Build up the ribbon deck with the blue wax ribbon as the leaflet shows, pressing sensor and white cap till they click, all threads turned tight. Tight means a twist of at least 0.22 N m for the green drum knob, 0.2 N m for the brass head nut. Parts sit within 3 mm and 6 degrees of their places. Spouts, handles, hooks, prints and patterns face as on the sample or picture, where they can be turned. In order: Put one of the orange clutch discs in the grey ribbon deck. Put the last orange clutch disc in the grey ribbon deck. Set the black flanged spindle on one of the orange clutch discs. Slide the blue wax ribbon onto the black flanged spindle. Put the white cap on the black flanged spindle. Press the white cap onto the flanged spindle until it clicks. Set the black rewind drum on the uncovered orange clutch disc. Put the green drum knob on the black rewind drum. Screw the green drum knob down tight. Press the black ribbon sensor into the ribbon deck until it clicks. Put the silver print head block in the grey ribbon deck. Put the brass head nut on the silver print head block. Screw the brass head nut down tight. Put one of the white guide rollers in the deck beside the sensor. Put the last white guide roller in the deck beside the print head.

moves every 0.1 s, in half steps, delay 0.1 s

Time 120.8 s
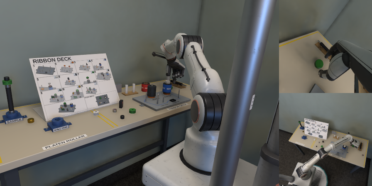C519 R567602616500600500558500582037t521526676i521607678m509562605r486557593l470556584e560523483

R494506503t500504500i500496499m500500501r499500500l499500500
R494506503t500499500i500501500m500500501r500500501l500500501
R494506501l500500501
R494504501
R496506501
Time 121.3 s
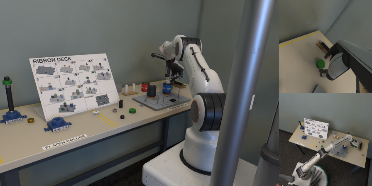C519 R565604617500600500558500582035t521527676i522605678m509562606r486557594l470556585e559526484

R498508500
R498510500
R498510498
R500508498
R500506498
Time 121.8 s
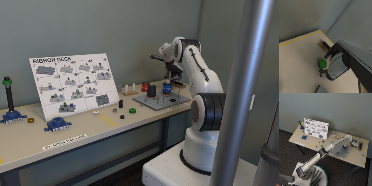C519 R565607618500600500558500582036t521527676i522605678m509562606r486557594l470556585e559527485

R502508498500500502500
R500508498
R502508498
R500508498
R499498496
Ri499501501
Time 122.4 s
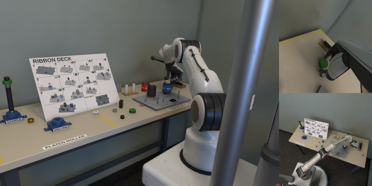C519 R565609618499600500558500582036t521526676i522606678m509562606r486557594l470556585e559528486

hold
hold
R502498498
Ri500501500
Rt500505501i500494500
hold
